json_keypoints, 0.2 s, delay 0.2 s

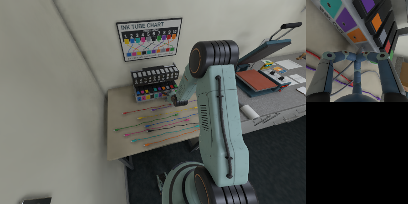R 577 -91 893, 73 -9 -68, 22 -91 35, 1, tips 0 -10 132, 5 3 131, -8 6 133. Base. Head -14 52. Camera 41 191 1556, 60 -15 -78, -25 -97 0
{"arm": {"points": [489.6, -80.3, 974.1, 575.0, -81.5, 889.1, 579.4, -100.2, 896.3], "thumb": [0.0, -9.7, 132.5], "index": [4.8, 2.5, 130.6], "middle": [-7.9, 5.5, 133.0]}, "base": [0.0, 0.0, 0.000], "head": [-0.251, 0.899]}

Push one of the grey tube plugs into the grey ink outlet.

{"arm": {"points": [504.3, -79.9, 974.7, 590.1, -81.3, 890.2, 594.4, -99.5, 897.3], "thumb": [0.0, 1.3, 124.5], "index": [-7.2, -4.5, 120.6], "middle": [7.1, -4.5, 120.0]}, "base": [0.0, 0.2, 0.000]}
